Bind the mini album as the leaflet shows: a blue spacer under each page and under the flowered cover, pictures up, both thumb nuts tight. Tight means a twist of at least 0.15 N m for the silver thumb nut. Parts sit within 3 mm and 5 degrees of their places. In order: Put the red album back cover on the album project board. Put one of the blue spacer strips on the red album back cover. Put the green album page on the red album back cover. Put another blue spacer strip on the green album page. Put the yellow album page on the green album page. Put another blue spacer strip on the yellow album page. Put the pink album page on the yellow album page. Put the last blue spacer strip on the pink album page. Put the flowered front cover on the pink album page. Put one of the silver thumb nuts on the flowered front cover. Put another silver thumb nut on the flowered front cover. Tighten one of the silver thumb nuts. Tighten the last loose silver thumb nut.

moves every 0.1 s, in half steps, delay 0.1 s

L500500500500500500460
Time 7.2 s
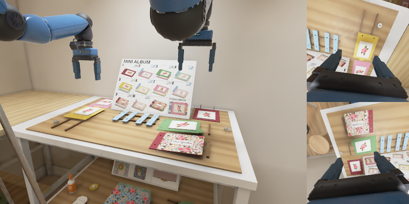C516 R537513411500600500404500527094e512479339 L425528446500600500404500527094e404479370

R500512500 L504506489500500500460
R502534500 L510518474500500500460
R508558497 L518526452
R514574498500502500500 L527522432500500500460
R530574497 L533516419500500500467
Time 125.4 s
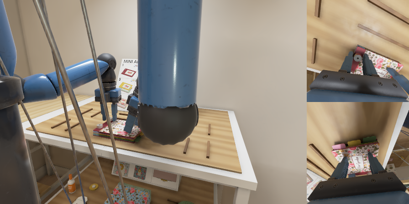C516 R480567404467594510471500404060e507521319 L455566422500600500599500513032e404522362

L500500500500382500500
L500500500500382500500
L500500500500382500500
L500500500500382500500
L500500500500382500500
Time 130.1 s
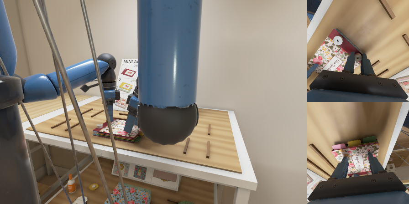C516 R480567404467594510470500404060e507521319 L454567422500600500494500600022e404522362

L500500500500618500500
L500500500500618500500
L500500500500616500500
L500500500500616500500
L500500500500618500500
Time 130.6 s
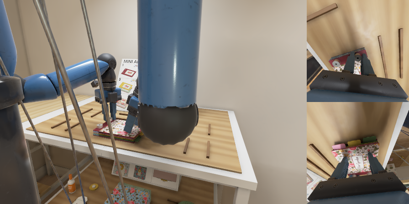C516 R480567404467594510470500404060e507521319 L454567422500600500587500550022e404522362

L500500500500618500500
L500500500500618500500
L500500500500610500510
L500500500500568500500
L500500500500524500500
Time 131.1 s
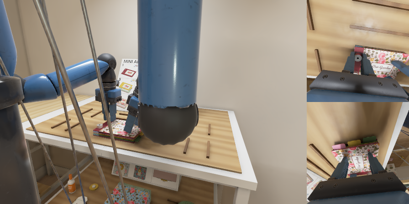C516 R480567404467594510470500404060e507521319 L455567422500600500590500457022e404522362

hold
hold
hold
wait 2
L500500500500450500500
L500500500500400500500
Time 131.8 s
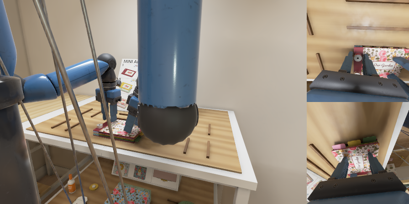C516 R480567404467594510470500404060e507521319 L455567422500600500590500456032e404522362

L500500500500384500500
L500498500500384500500
L500498500500382500500
L500500500500382500500
L500500500500382500500
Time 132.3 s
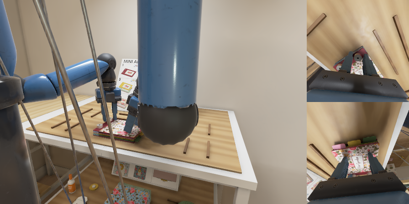C516 R480567404467594510470500404060e507521319 L454567422500600500577500564032e404522362

L500500500500382500500
L500500500500382500500
L500500500500382500500
L500500500500384500500
L500500500500384500500
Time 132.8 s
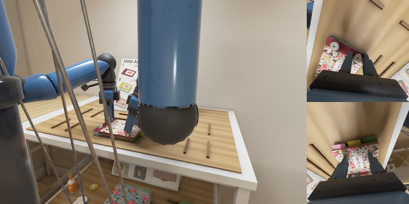C516 R480567404467594510470500404060e507521319 L454567422500600500476500597032e404522362

L502500500500382498500
L502500500500382498500
L500500500500382500500
L500500502500382500500
L500500502500382500500
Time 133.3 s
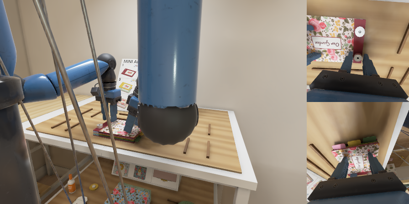C516 R480567404467594510470500404060e507521319 L455567422500600500402500521032e404522362

L500498500500382500500
L500498500500384500500
L500500500500384498500
L500500500500382498500
L500500500500382500500
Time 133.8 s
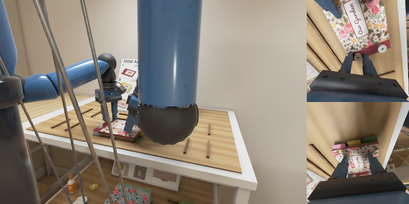C516 R480567404467594510470500404060e507521319 L455567422500600500438500422032e404522362

L500500500500382500500
L500500500500382500500
L500500500500382500500
L500500500500390500485
L500500500500432500500
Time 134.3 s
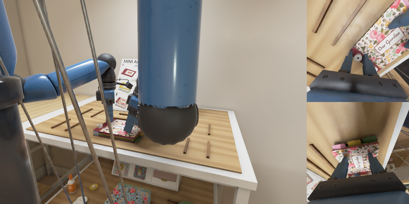C516 R480567404467594510470500404060e507521319 L454567422500600500543500410032e404522362

hold
hold
L500500500500500500500
hold
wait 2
L500500500500550500500
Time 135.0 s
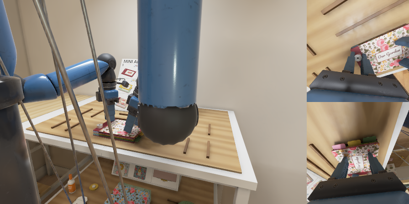C516 R480567404467594510470500404060e507521319 L455567422500600500560500420021e404522362

L500500500500600500500
L500500500500616500500
L500500500500616500500
L500500500500618500500
L500500500500618500500
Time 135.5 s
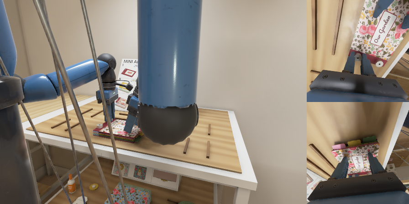C516 R480567404467594510470500404060e507521319 L454567422500600500472500404021e404522362

L500500500500618500500
L500500500500618500500
L500500500500618500500
L500500500500618500500
L500500500500618500500
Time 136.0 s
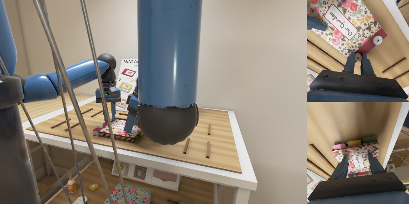C516 R480567404467594510470500404060e507521319 L455567422500600500400500494021e404522362

L500500500500618500500
L500500500500618500500
L500500500500618500500
L500500500500618500500
L500500500500616500500
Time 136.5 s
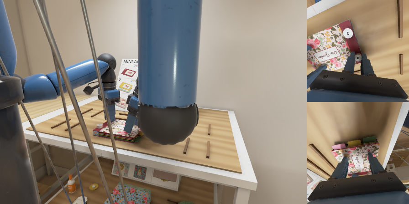C516 R480567404467594510470500404060e507521319 L455567422500600500452500587021e404522362

L500500500500616500500
L500500500500618500500
L500500500500618500500
L500500500500618500500
L500500500500618500500
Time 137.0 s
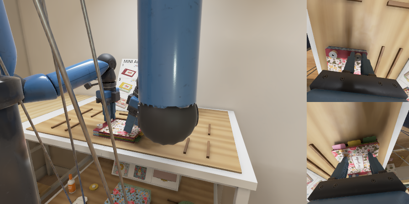C516 R480567404467594510470500404060e507521319 L455567422500600500557500582021e404522362

L500500502500618500500
L500500502500618500500
L500500502502618500500
L500500500502618500500
L500500500500608500511
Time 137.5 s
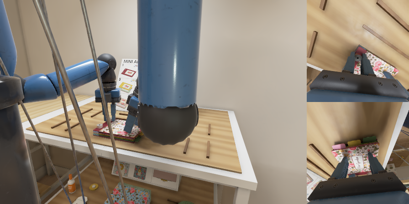C516 R480567404467594510470500404060e507521319 L455567422500600500600500496021e404522362

L500500500500568500500
L500500500500524500500
hold
hold
hold
hold
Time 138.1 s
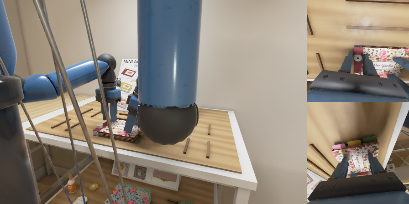C516 R480567404467594510470500404060e507521319 L455567422500600500590500456032e404522362

hold
L500498500500450500500
L500498500500402500500
L500500500500384500500
L500500500500382500500
L500500500500382500500
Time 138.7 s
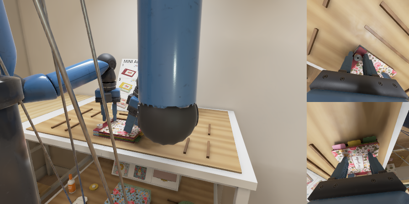C516 R480567404467594510470500404060e507521319 L454567422500600500594500535032e404522362

L500500500500384500500
L500500502500382500500
L500500502500382500500
L500500500500382500500
L500500500500382500500
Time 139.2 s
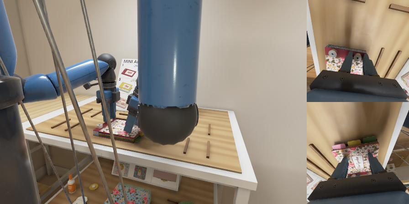C516 R480567404467594510470500404060e507521319 L454567422500600500521500598032e404522362

L500500500500384500500
L500500500500384500500
L502500500500382500500
L502500500500382498500
L500500500500382498500
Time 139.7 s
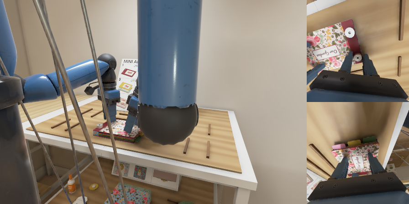C516 R480567404467594510470500404060e507521319 L455567422500600500415500552032e404522362

L498500500500382500500
L500498500500382500500
L502498500500384500500
L500500500500384500500
L500500500500382500500
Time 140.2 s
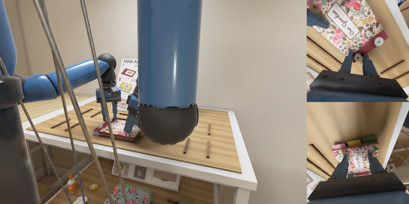C516 R480567404467594510470500404060e507521319 L455567422500600500415500447032e404522362

L500500500500382500500
L500500502500382500500
L500500502500382498500
L500500500500382498500
L500500500500382500500
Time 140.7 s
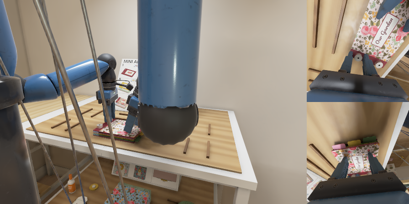C516 R480567404467594510470500404060e507521319 L454567422500600500511500401032e404522362

L500500500500390500485
L500500500500432500500
hold
hold
L502500500500500500500
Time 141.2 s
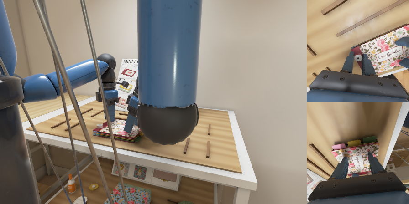C516 R480567404467594510470500404060e507521319 L455567422500600500560500420022e404522362

hold
hold
L500500500500500500495
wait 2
L500500500500550500500
L500500500500600500500
L500500500500616500500
